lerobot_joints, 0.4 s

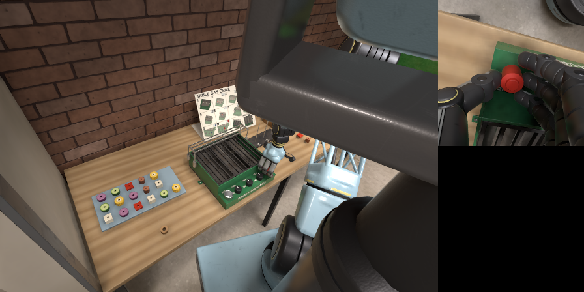R joints 39 45 16 114 -26 26 -126, 587 -248 78, -3 2 -100, -55 83 3, 24, tips 0 -24 176, 30 17 177, 0 24 179, -30 16 177. Torso joints 597. Base. Camera -72 294 947, 69 -26 -68, -27 -96 9
{"j1.pos": 38.8, "j2.pos": 45.4, "j3.pos": 16.5, "j4.pos": 114.0, "j5.pos": -26.2, "j6.pos": 26.1, "j7.pos": -126.2, "grip.pos": 16, "thumb_x.pos": 0.0, "thumb_y.pos": -23.7, "thumb_z.pos": 175.8, "index_x.pos": 30.3, "index_y.pos": 17.0, "index_z.pos": 176.9, "middle_x.pos": 0.0, "middle_y.pos": 23.9, "middle_z.pos": 178.5, "ring_x.pos": -30.3, "ring_y.pos": 16.2, "ring_z.pos": 177.0, "t1.pos": 596.7, "forward.pos": 0.0, "left.pos": 0.0, "turn_left.pos": 0.0}

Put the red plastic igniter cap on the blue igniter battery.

{"j1.pos": 38.8, "j2.pos": 45.4, "j3.pos": 16.5, "j4.pos": 114.0, "j5.pos": -26.2, "j6.pos": 26.1, "j7.pos": -126.2, "grip.pos": 20, "thumb_x.pos": 0.0, "thumb_y.pos": -26.8, "thumb_z.pos": 176.1, "index_x.pos": 30.3, "index_y.pos": 19.6, "index_z.pos": 176.2, "middle_x.pos": 0.0, "middle_y.pos": 28.1, "middle_z.pos": 178.9, "ring_x.pos": -30.3, "ring_y.pos": 18.8, "ring_z.pos": 176.4, "t1.pos": 596.7, "forward.pos": -0.1, "left.pos": 0.0, "turn_left.pos": 0.0}
